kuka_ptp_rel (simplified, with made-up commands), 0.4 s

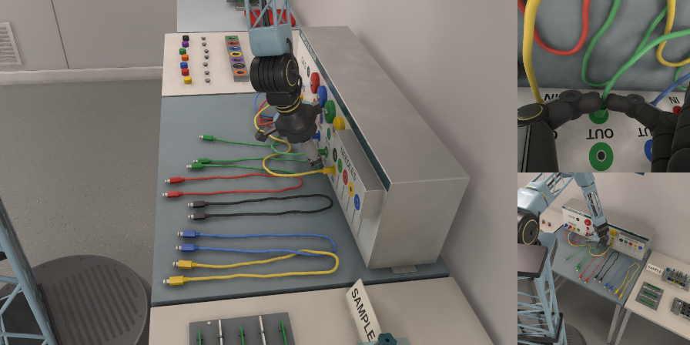R joints 16 76 -20 100 -48 -33 -38, 674 -324 895, 44 -4 -90, 30 95 11, 3, tips 0 -15 156, 30 115 165, 0 11 159, -30 118 162. Torso joints 856. Camera 35 -1026 1566, 44 65 -62, 84 -54 3

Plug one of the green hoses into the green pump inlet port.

PTP_REL {A1 0.47, A2 0.04, A3 0.63, A4 -1.60, A5 -1.56, A6 1.38, A7 1.41}
GRIP(0.0)
SET_index({index_x 0.0, index_y -9.1, index_z 4.8})
SET_ring({ring_x 0.0, ring_y -9.8, ring_z 6.6})
